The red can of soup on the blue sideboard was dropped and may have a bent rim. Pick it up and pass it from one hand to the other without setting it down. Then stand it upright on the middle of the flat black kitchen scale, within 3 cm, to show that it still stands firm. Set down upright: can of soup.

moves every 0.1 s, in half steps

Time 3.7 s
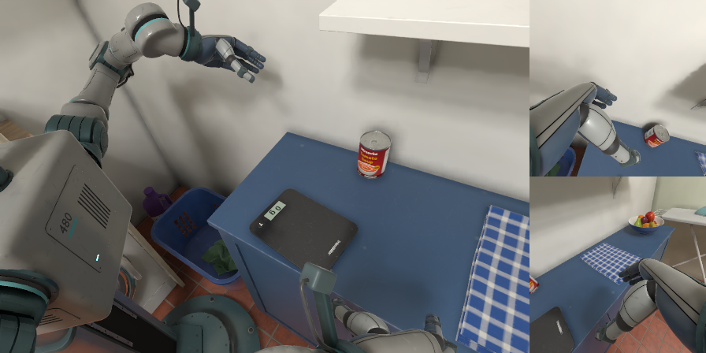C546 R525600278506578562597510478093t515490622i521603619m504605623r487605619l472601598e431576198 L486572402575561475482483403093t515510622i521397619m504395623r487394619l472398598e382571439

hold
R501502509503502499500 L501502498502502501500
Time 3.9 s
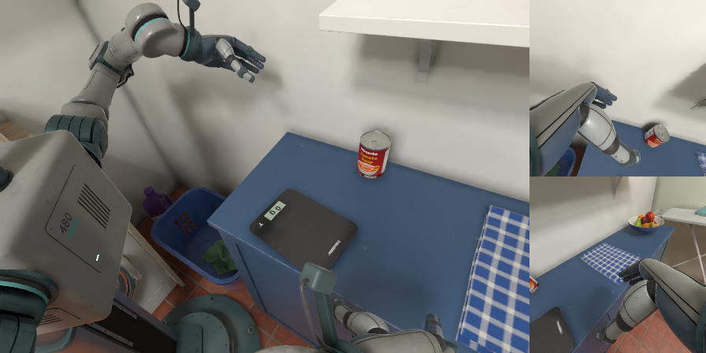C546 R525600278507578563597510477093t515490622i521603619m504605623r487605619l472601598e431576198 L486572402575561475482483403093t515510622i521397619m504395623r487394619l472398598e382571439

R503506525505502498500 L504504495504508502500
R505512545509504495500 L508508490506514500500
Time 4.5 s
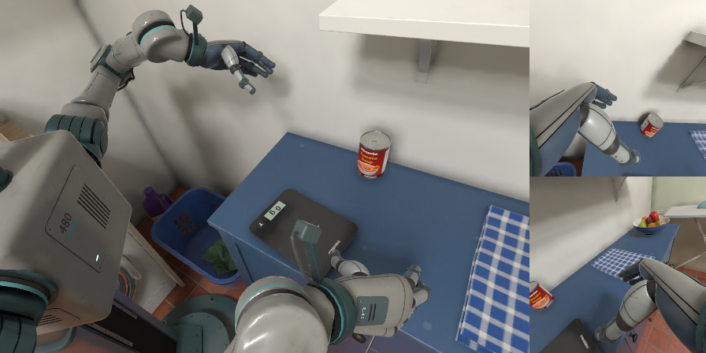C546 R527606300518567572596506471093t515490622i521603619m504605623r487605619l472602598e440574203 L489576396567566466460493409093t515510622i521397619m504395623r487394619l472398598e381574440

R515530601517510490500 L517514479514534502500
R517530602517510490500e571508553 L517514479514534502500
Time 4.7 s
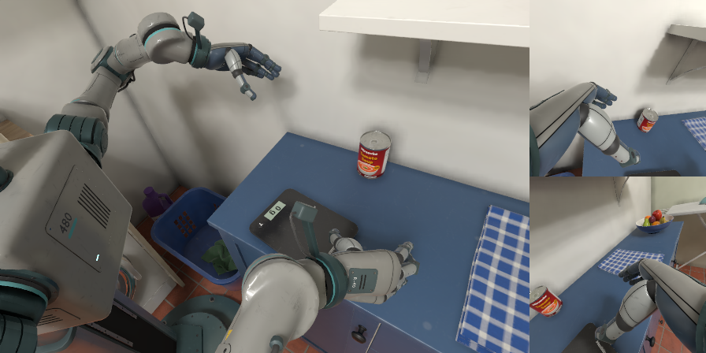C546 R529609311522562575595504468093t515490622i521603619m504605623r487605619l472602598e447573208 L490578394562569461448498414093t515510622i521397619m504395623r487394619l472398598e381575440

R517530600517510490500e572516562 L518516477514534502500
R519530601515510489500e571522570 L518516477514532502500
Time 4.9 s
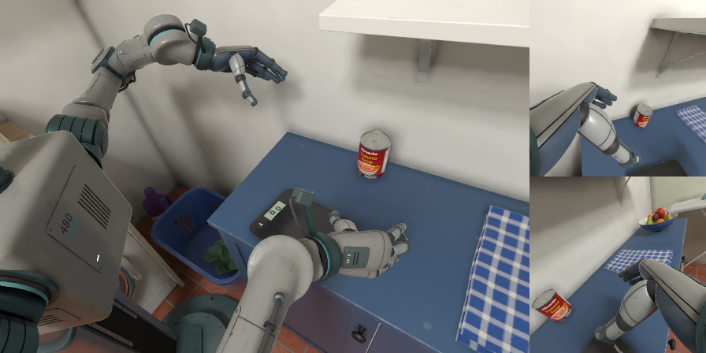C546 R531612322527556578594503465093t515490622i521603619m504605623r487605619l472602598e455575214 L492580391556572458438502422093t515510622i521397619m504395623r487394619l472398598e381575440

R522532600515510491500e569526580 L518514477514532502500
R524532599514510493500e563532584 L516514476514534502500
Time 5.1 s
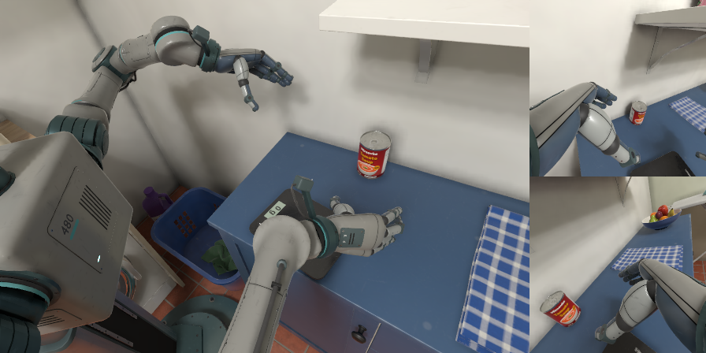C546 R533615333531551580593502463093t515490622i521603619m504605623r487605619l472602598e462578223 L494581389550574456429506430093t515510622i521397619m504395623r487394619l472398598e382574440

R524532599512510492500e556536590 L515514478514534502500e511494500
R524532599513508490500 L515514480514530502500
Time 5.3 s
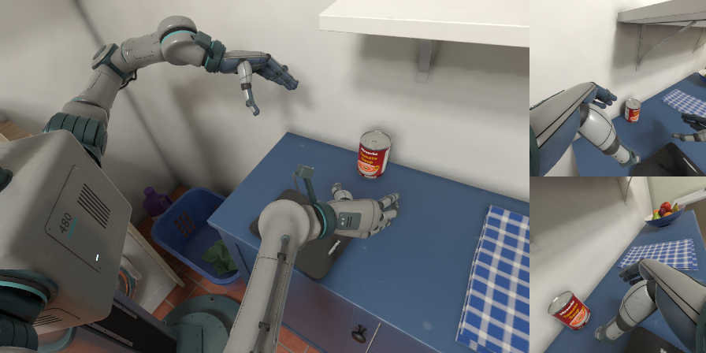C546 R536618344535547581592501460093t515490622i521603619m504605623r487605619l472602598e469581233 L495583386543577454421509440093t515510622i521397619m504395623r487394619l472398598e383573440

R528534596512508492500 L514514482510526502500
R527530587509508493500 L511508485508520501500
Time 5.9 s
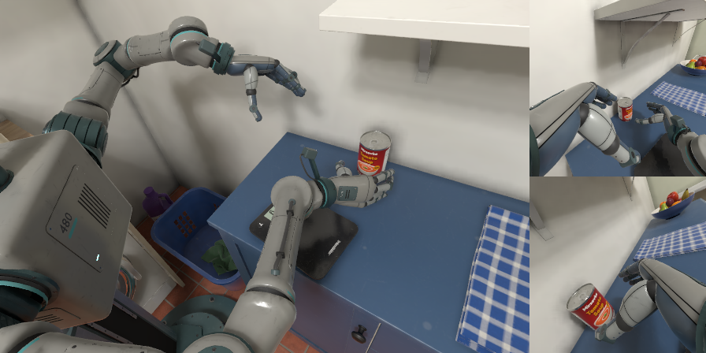C546 R542626367541538583590500456093t515490622i521603619m504605623r487605619l472602598e475590257 L497585383536580453413511452093t515510622i521397619m504395623r487394619l472398598e386571439

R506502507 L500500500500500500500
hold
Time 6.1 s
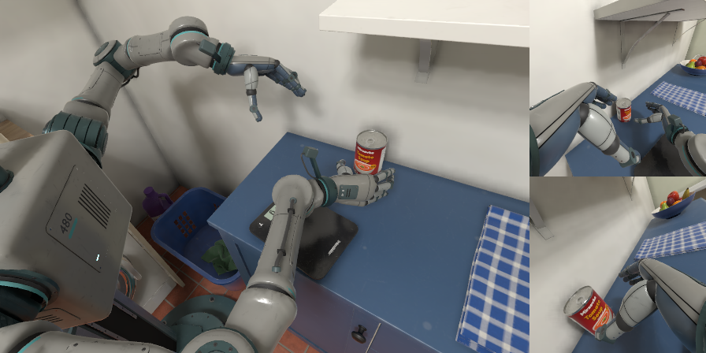C546 R543626367541538583590500456093t515490622i521603619m504605623r487605619l472602598e475591259 L497585383536581453413511452093t515510622i521397619m504395623r487394619l472398598e386571439

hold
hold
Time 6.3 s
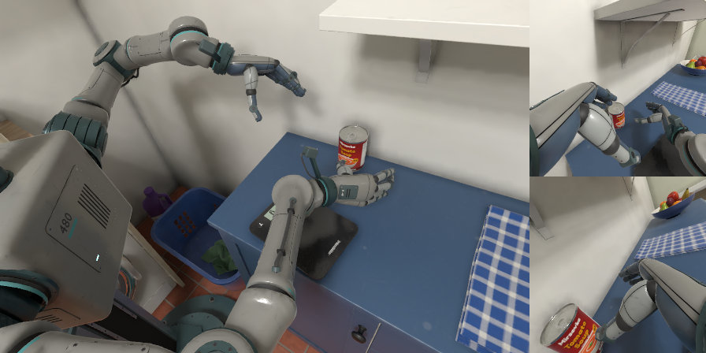C546 R543626367541538583590500456093t515490622i521603619m504605623r487605619l472602598e475591259 L497585383536581453413511452093t515510622i521397619m504395623r487394619l472398598e386571439

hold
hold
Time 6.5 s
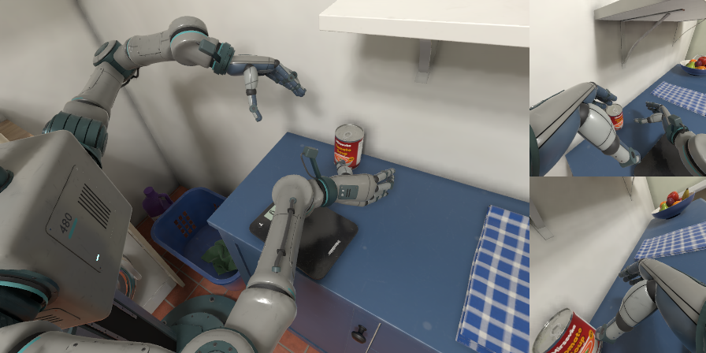C546 R543626367541538583590500456093t515490622i521603619m504605623r487605619l472602598e475591259 L497585383536581453413511452093t515510622i521397619m504395623r487394619l472398598e386571439

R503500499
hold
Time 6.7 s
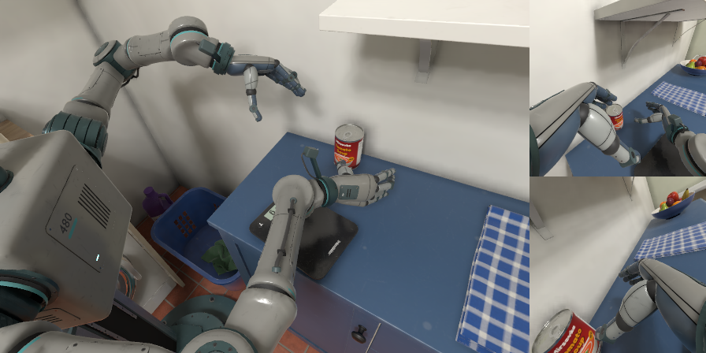C546 R543626367541538583590500456093t515490622i521603619m504605623r487605619l472602598e475591259 L497585383536581453413511452093t515510622i521397619m504395623r487394619l472398598e386571439

hold
R497500501
R490506509502498501500e498514504
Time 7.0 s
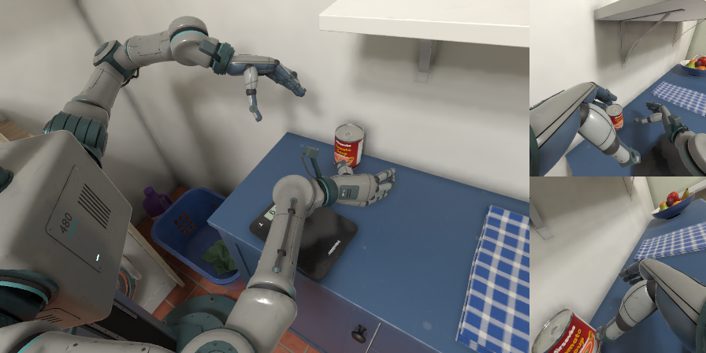C546 R543626367541538583590500456093t515490622i521603619m504605623r487605619l472602598e475591259 L497585383536581453413511452093t515510622i521397619m504395623r487394619l472398598e386571439

R476512521503496499500
R462520534501492498500
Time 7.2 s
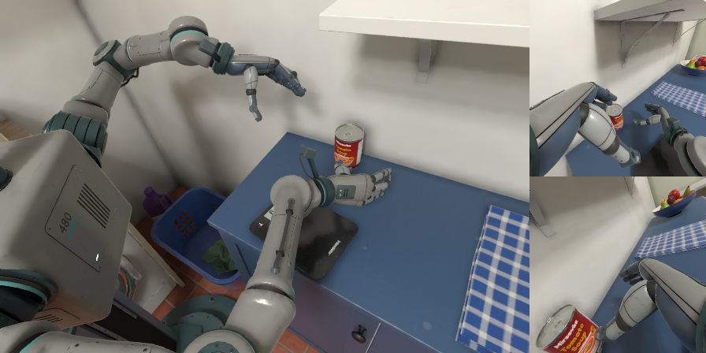C546 R541627369540537584590500457093t515490622i521603619m504605623r487605619l472602598e475593259 L497585383536581453413512452093t515510622i521397619m504395623r487394619l472398598e386571439

R454526548500490500500
R464538565500492500500
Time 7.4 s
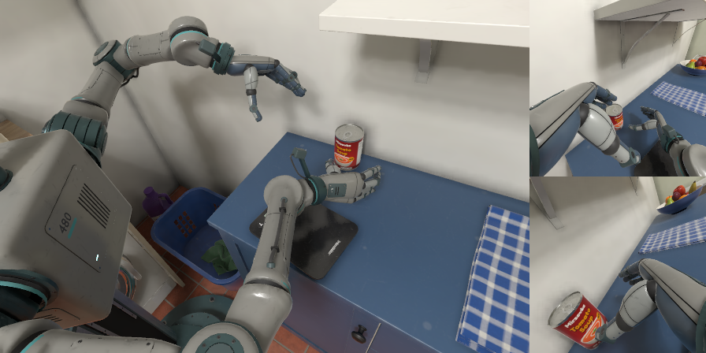C546 R537629372538537585591500460093t515490622i521603619m504605623r487605619l472602598e475594262 L497585383536581453413511452093t515510622i521397619m504395623r487394619l472398598e386571439

R485544578500494500500 L500500500
R506536580500496500500
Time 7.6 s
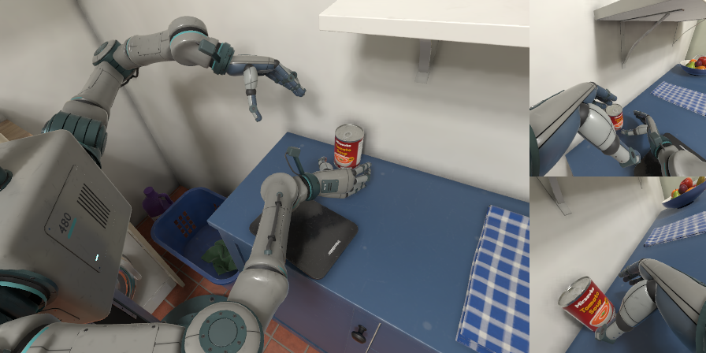C546 R534634382535537586593500463093t515490622i521603619m504605623r487605619l472602598e474597270 L497585383536581453413511452093t515510622i521397619m504395623r487394619l472398598e386571439

R519524570t500505500i500496501m500495500r500495500l500497502
R521514554
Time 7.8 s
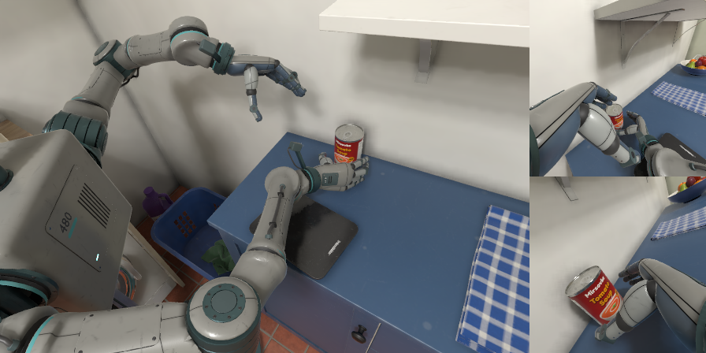C546 R535637390534537586593500463093t515491622i521603619m504604623r487605620l472601599e473599279 L497585383536581453413511452093t515510622i521397619m504395623r487394619l472398598e386571439

R517508542m500495500l500497502
R515504532t500505500m500495500r500496500l500497502e484514539
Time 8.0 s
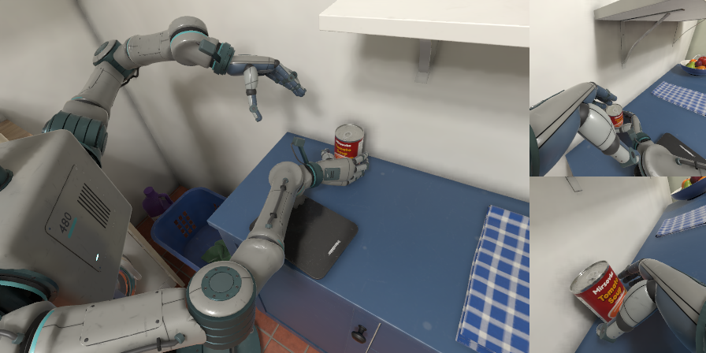C546 R537639395534537586593500463090t515495622i521600620m504600623r488601620l472599600e471600285 L497585383536581453413511452093t515510622i521397619m504395623r487394619l472398598e386571439

R512504524t500505500m500495500r500495500l500496502
R507504514i500498501m500495500
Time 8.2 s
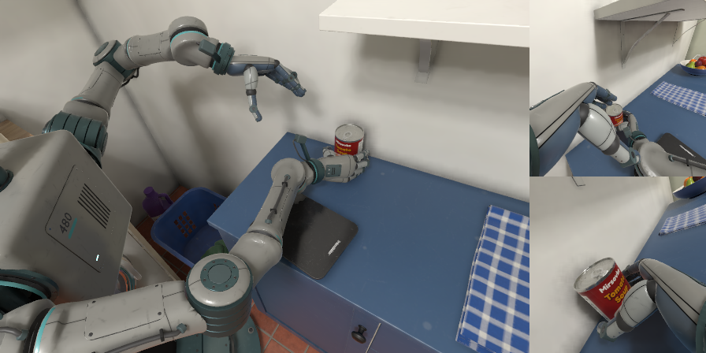C546 R539639398534537586593500463086t515498622i521599620m504597623r488598620l472597601e469602289 L497585383536581453413511452093t515510622i521397619m504395623r487394619l472398598e386571439

Rt500505500i500486503m500495500r500496500l500496502
Rt500505500i500500501m500495500r500496500l501496502
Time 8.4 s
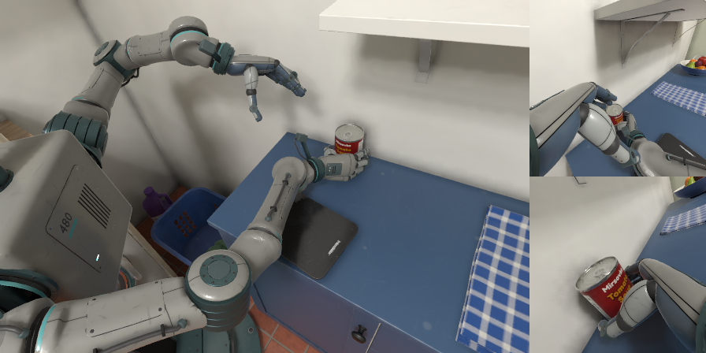C546 R539639399534537586593500463081t515500622i521596621m504595623r488595620l472595602e469602289 L497585383536581453413511452093t515510622i521397619m504395623r487394619l472398598e386571439

Ri500503499m500495500r500496500
Rt500504500m500495500r500496500l500496502
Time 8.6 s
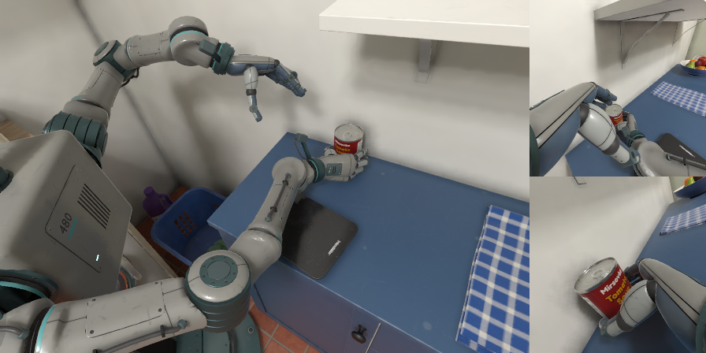C546 R539639399534537586593500463076t515502622i521594622m504592623r488594620l472592603e469602289 L497585383536581453413511452093t515510622i521397619m504395623r487394619l472398598e386571439

Rt500501500m500495500r500496500l500496501
R500500500t500505500i500496501m500498500r500498500l500499500
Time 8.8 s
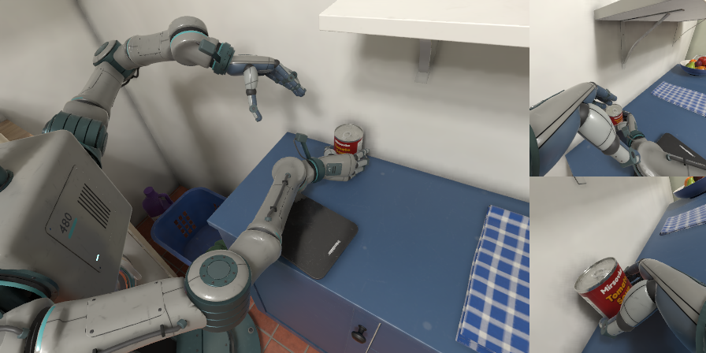C546 R539639399534537586593500463076t515503622i521599620m504590623r488591620l472589604e469602289 L497585383536581453413511452093t515510622i521397619m504395623r487394619l472398598e386571439

Rt501522499i500487503m500494500
Rt502538494i499479503m500489499
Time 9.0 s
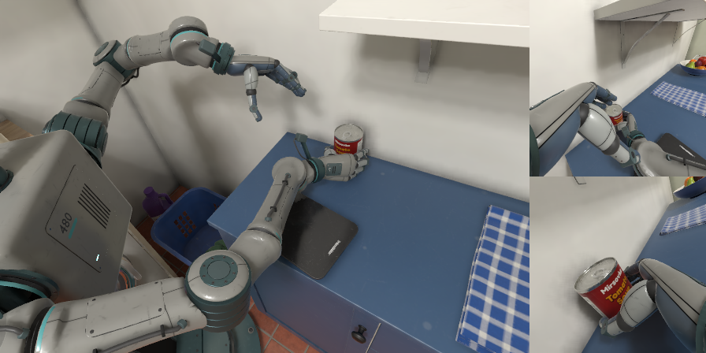C546 R539639399534537586593500463073t515505622i521595622m504590623r488590620l472589604e469602289 L497585383536581453413511452093t515510622i521397619m504395623r487394619l472398598e386571439

Rt503542491i499479502m500486499r500499500
Rt503542490i499479502m500483498r500496500l500498501
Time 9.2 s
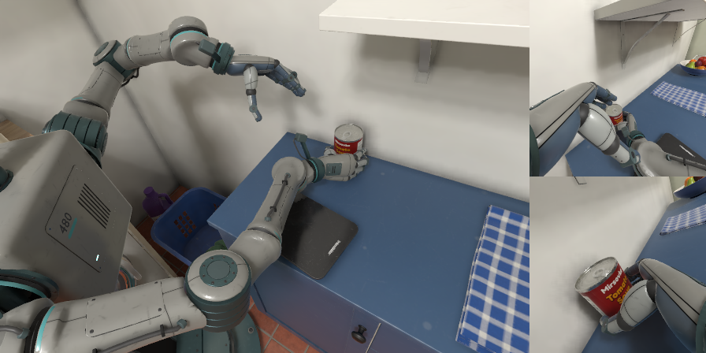C546 R539639399534537586593500463070t515507622i521593622m504590623r488590620l472590604e469602289 L497585383536581453413511452093t515510622i521397619m504395623r487394619l472398598e386571439

Rr500493500
Rt503542489r500493500
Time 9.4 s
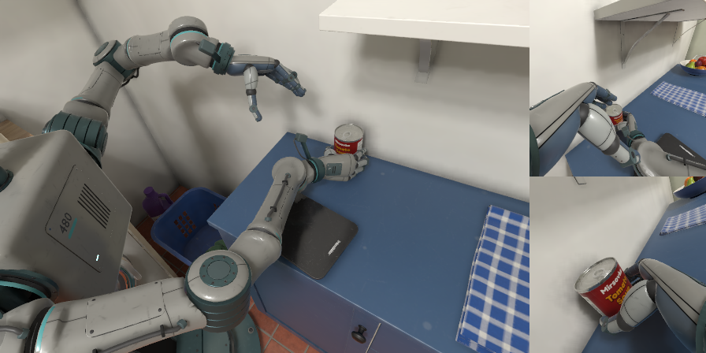C546 R539639399534537586593500463070t515506623i521592622m504589623r488589619l472588604e469602289 L497585383536581453413511452093t515510622i521397619m504395623r487394619l472398598e386571439

Rr500493500
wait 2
R497500501
R497502503
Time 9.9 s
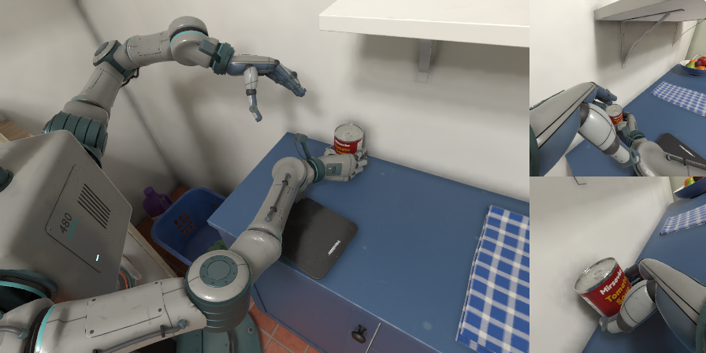C546 R539639399534537586593500463069t516506623i521591622m504589623r487588619l472588605e469602289 L497585383536581453413511452093t515510622i521397619m504395623r487394619l472398598e386571439

hold
hold
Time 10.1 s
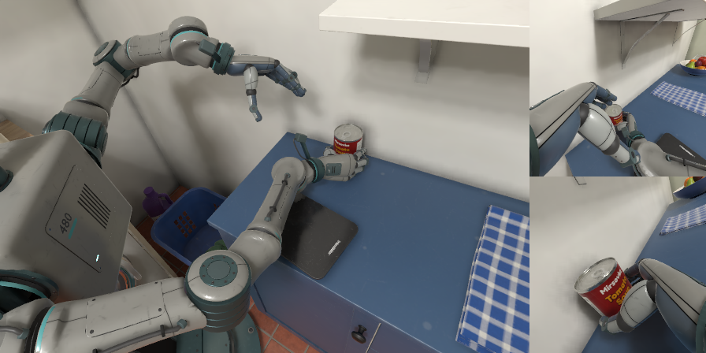C546 R539639399534537586593500463069t516506623i521591622m504589623r487588619l472588605e469602290 L497585383536581453413511452093t515510622i521397619m504395623r487394619l472398598e386571439

hold
R496488494500498500500t501544488i500482501m501485498 L504500495502504501500
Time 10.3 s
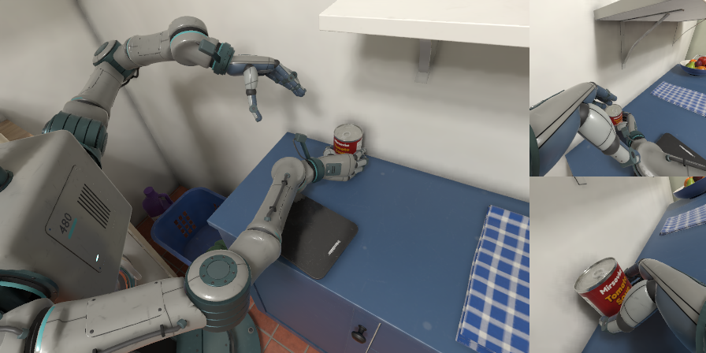C546 R539639399534537586593500463069t516506623i521591622m504589623r487588619l472588605e469602290 L497585383536581453413511452093t515510622i521397619m504395623r487394619l472398598e386571439

R490474483500496500500 L506500490504510502500
R484458465500494500500 L511500483506514500500
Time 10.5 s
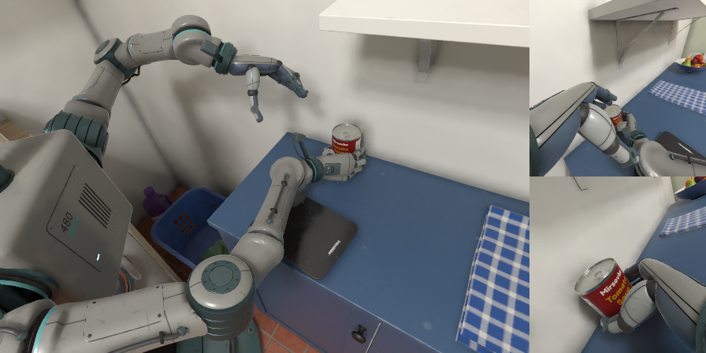C546 R537637397533537587593500464069t514506623i521591622m504589623r487588619l472588605e470600286 L498585382534581453411511455093t515510622i521397619m504395623r487394619l472398598e387570439

R476450449500492500500 L514500476508518501500
R465458432500490500500 L517504468512522503500
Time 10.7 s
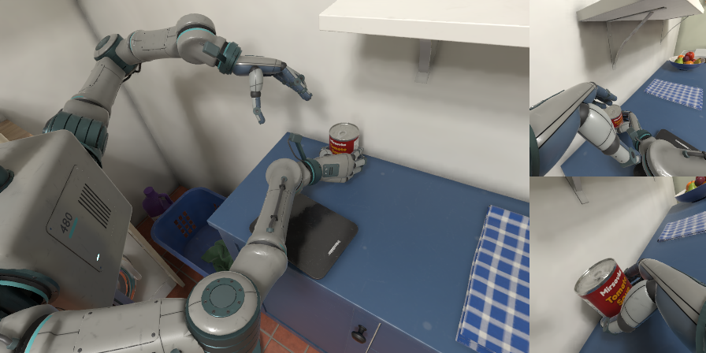C546 R534631390530537588595500468069t513506623i521591622m504589623r487589619l472588605e473597278 L500586379530583454408513464093t515510622i521397619m504395623r487394619l472398598e389568439

R456472417500486500500 L521506465513526501500
R453482409502484501500e503488382 L524510462513528501500
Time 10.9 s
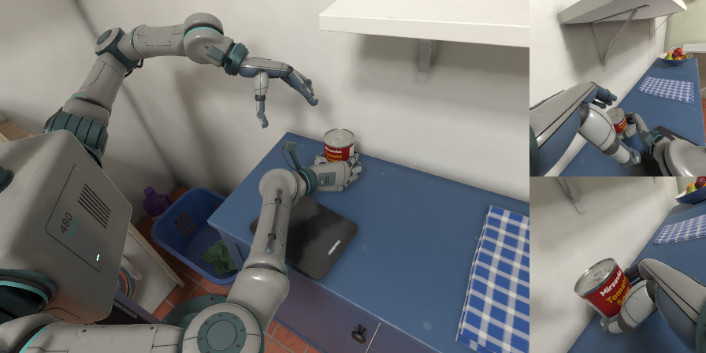C546 R530630383527538589596500471069t513506623i521591622m504589623r487589619l472588605e475594267 L502586376526585455405513471093t515510622i521397619m504395623r487394619l472398598e392564438

R452486407502484501500t505544488m500485498r501493500e491494384 L524514458513530501500
R452490407500484500500e482490387 L525518456514530502500
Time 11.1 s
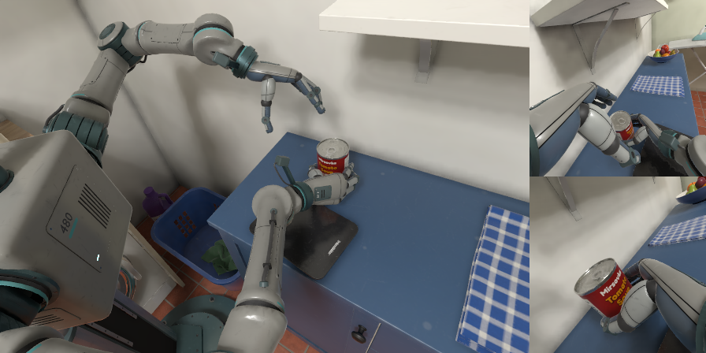C546 R524628373522537590597500477069t513506623i521591622m504589623r487589619l472588605e474593254 L504588371520588456402514483093t515510622i521397619m504395623r487394619l472398598e397561436

R452492411500484500500e473490392 L526522459514528502500
R458492422502486501500 L526528459512528503500
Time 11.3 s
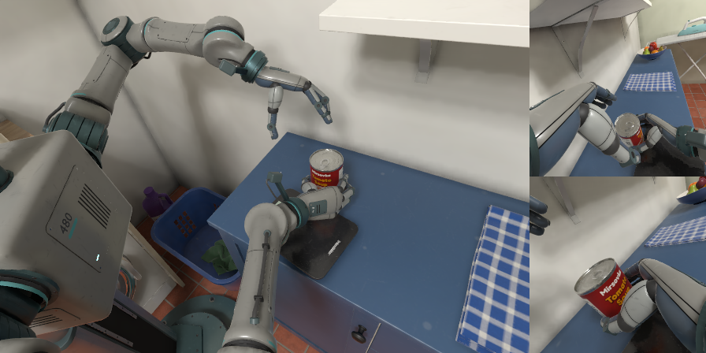C546 R518628361515538591599500483069t513506623i521591622m504589623r487588619l472588605e472592242 L508591366513591460401514497093t515510622i521397619m504395623r487394619l472398598e402557434

R465492434502488501500 L526532457510526502500
R474492453500490500500 L524532462511522500500
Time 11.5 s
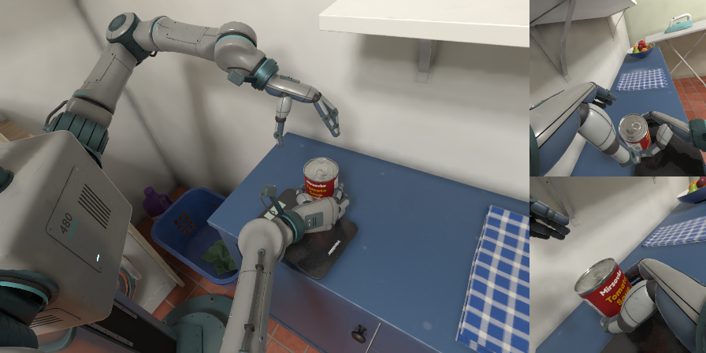C546 R514627355512537592599500487069t513506623i521591622m504589623r487588619l472588605e468592234 L511595361509592463401513507093t515510622i521397619m504395623r487394619l472398598e408556432

R483494467 L519530469509518499500
R492496484500496500500 L514522477506514500500
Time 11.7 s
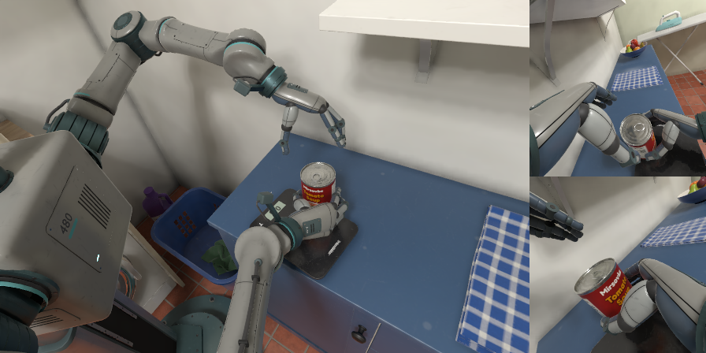C546 R513627352510538592599500489069t513506623i521591622m504589623r487588619l472588605e466591230 L513598358506594466402512514093t515510622i521397619m504395623r487394619l472398598e413555430

R498496495t506544488r500493500 L509516484504510502500
hold
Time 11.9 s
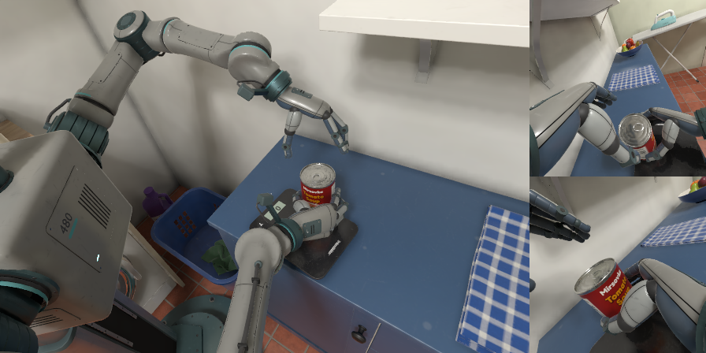C546 R513627352510538592599500489069t514506623i521591622m504589623r487588619l472588605e466591229 L513600357505594467402511518093t515510622i521397619m504395623r487394619l472398598e415555428

L501502498
hold
hold
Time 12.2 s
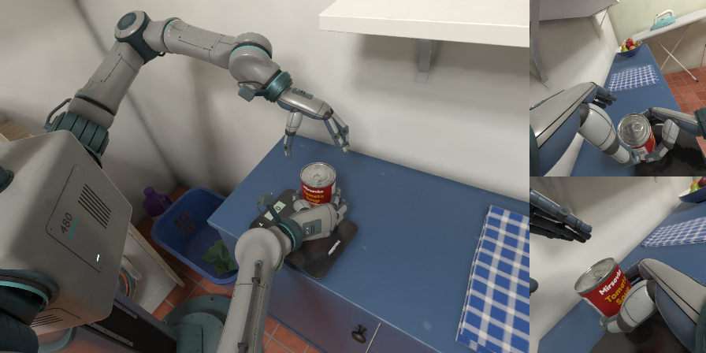C546 R513627352510538592599500490069t515506623i521591622m503589623r487588619l472588605e466590229 L513600357505594466402511518093t515510622i521397619m504395623r487394619l472398598e416555428

hold
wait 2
R501498498
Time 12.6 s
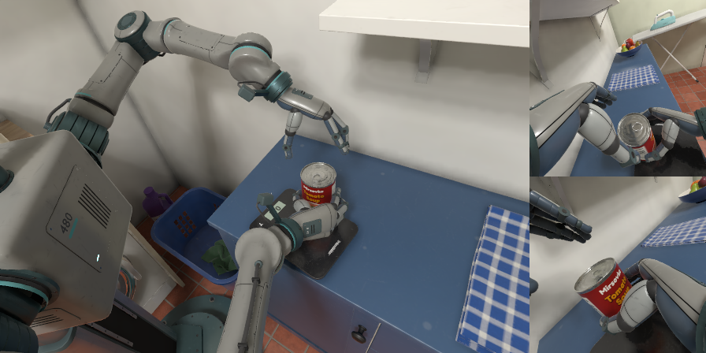C546 R513627352510538592599500490069t515506623i521591622m503589623r487588619l472588605e466590229 L513600357505594466402511517093t515510622i521397619m504395623r487394619l472398598e415555428

hold
hold
hold
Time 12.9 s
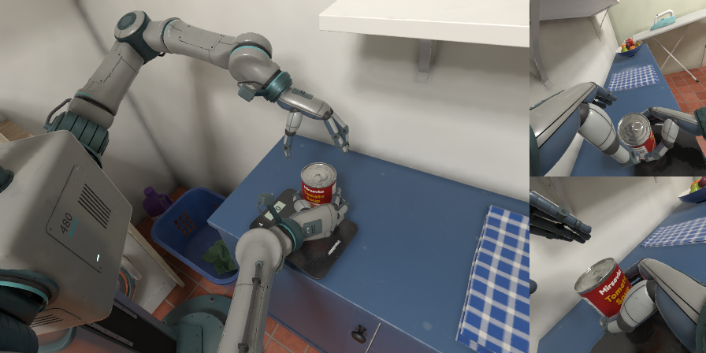C546 R513627352510538592599500490069t515506623i521591622m503589623r487588619l472588605e466590229 L513600357505594466402511517093t515510622i521397619m504395623r487394619l472398598e415555428

L497510490498500499500
L497526481496500500500
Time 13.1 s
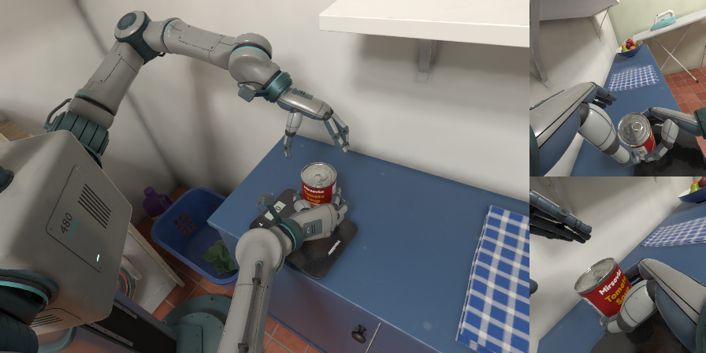C546 R513627352510538592599500490069t515506623i521591622m503589623r487588619l472588605e466590229 L513601356505594466402512517093t515510622i521397619m504395623r487394619l472398598e416555428

L497546481495500502500
L499558487t500495500i500504501m500505500r500505500l500503502
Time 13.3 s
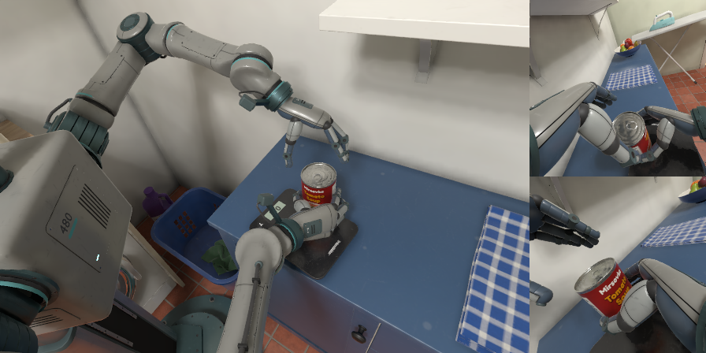C546 R513627352510538592599500489069t515506623i521591622m503589623r487588619l472588605e466590229 L513605354504593464402511517093t515510622i521397619m504395623r487394619l472398598e417556428

Rt503544488i500483501r501493500 L499556493
L499544497m500505500r500505500l500503502
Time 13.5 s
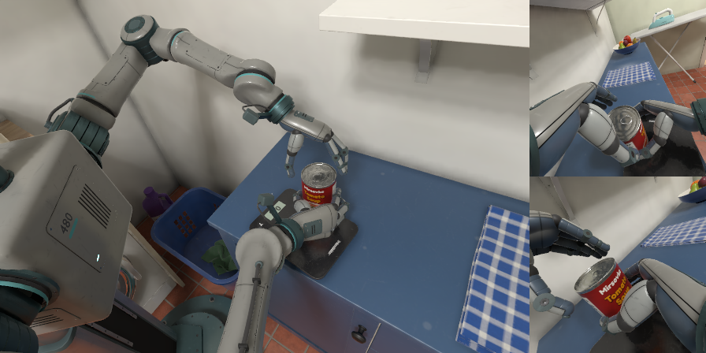C546 R513627352510538592599500489069t515506623i521591622m503589623r487588619l472588605e466590229 L513612353504593464402511517092t515506622i521400620m504398623r488398620l472401600e418558428

R498496499 L499534497t500495500m500505500r500504500l500503502
L499526497t500495500m500505500r500505500l500504502
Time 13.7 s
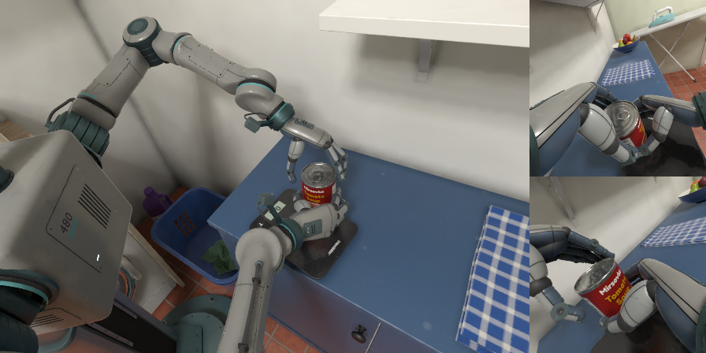C546 R513627352510538592599500490069t515506623i521591622m503589623r487588619l472588605e466590229 L513616353504593464402511517089t515504622i521401620m504401623r488400620l472402600e419559428

L498516499i500502501m500505500
Lt500495500i500504501m500505500r500504500l500504502
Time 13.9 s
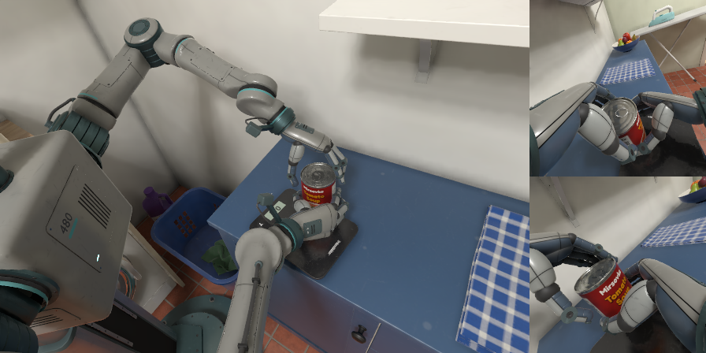C546 R513627352510538592599500490069t514506623i521591622m503589623r487588619l472588605e466590229 L513618353504593464402511517084t515501622i521400620m504404623r488404620l472405602e419559428

Lt500495500i500497499m500505500r500504500l500504502
Lm500505500r500504500l500504502
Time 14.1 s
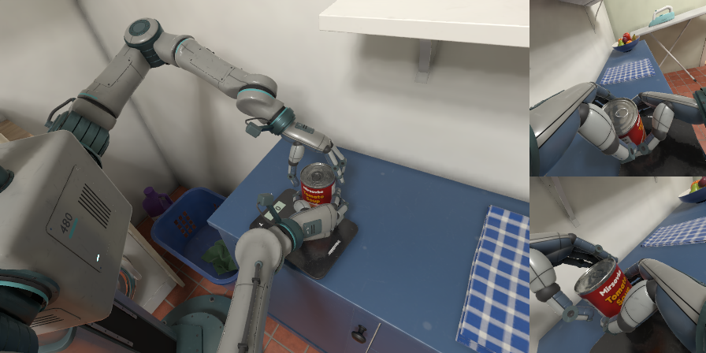C546 R513627352510538592599500490069t514506623i521591622m503589623r487588619l472588605e466590229 L513618353504593464402511517080t515498622i521401620m504407623r488406620l472407603e419559428

Lt500496500m500505500r500504500l500504502
Lt500497500m500501500r500504500l500504501
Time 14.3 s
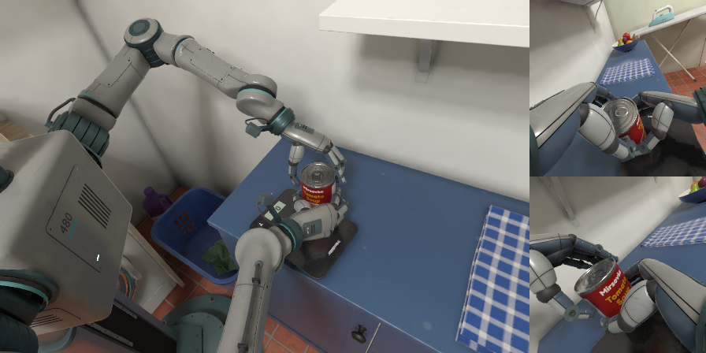C546 R513627352510538592599500490069t514506623i521591622m503589623r487588619l472588605e466590229 L513618353504593464402511517078t515496622i521397619m504409623r488409620l472410604e419559428

Lt500497500m500499500r500504500l500504501
Lr500504500
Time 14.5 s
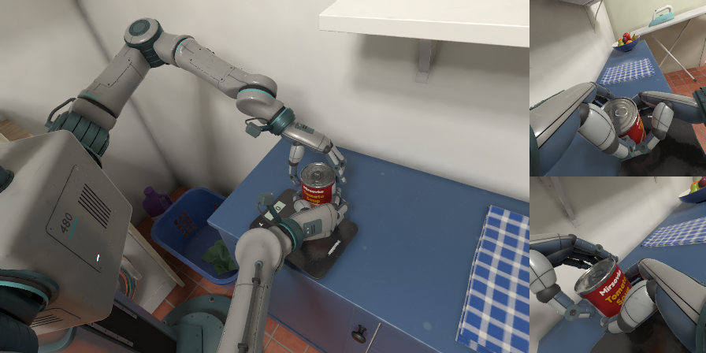C546 R513627352510538592599500490069t514506623i521591622m503589623r487588619l472588605e466590229 L513618353504593464402511517077t515495622i521397619m504408623r488411620l472413605e419559428

Lt500501500m500501500r500497500l500495498
Lt500486500i500508503m500506500
